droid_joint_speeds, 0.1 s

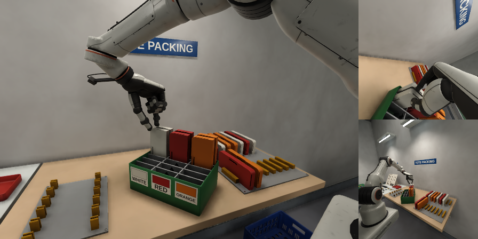R joints -19 44 65 -77 107 59, 709 57 215, -22 -19 -96, 35 -93 11, 11, tips 21 44 176, 22 89 178, 9 64 95, -14 59 84, -31 57 77. Torso joints 542. Base. Camera 146 399 395, 74 -63 -24, -64 -77 2

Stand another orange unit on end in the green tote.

[0.07, -0.37, 0.36, 0.01, 0.08, 0.16, 0.96, 0.010, -0.001, 0.000, 0.011, 0.003, -0.010, 0.000, 0.000, 0.000, 0.000, 0.000, 0.000, 0.000, 0.000, 0.000, 0.000, 0.000, 0.000, 0.00]
